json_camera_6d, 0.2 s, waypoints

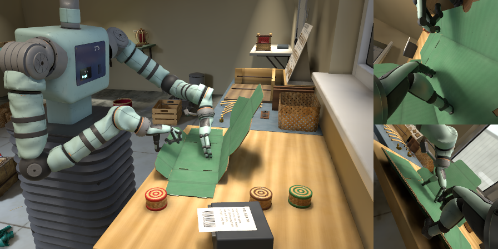R -53 79 1035, 39 83 39, 90 -43 2, 32, tips 16 8 92, 13 68 91, 5 37 63. L 78 91 1081, 23 92 31, 12 -34 93, 81, tips 12 8 104, 16 -86 105, 3 -86 105. Base. Camera 1279, -2 -94 -35
{"right": {"position": [-0.053, 0.079, 1.035], "rotation": [-0.189, -0.345, 0.919, 0.902, -0.431, 0.024], "gripper": 0.032, "thumb": [0.016, 0.008, 0.092], "index": [0.013, 0.068, 0.091], "middle": [0.005, 0.037, 0.063]}, "left": {"position": [0.078, 0.091, 1.081], "rotation": [-0.965, 0.181, 0.190, 0.120, -0.340, 0.933], "gripper": 0.081, "thumb": [0.012, 0.008, 0.104], "index": [0.016, -0.086, 0.105], "middle": [0.003, -0.086, 0.105]}, "base": [0.000, 0.000, 0.000]}

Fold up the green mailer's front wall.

{"right": {"position": [-0.041, 0.070, 1.021], "rotation": [-0.190, -0.344, 0.919, 0.903, -0.429, 0.026], "gripper": 0.028, "thumb": [0.012, 0.011, 0.090], "index": [0.013, 0.068, 0.091], "middle": [0.005, 0.037, 0.063]}, "left": {"position": [0.078, 0.100, 1.087], "rotation": [-0.965, 0.173, 0.196, 0.127, -0.344, 0.930], "gripper": 0.078, "thumb": [0.014, 0.005, 0.105], "index": [0.019, -0.085, 0.106], "middle": [0.003, -0.085, 0.105]}, "base": [0.000, 0.000, 0.000]}
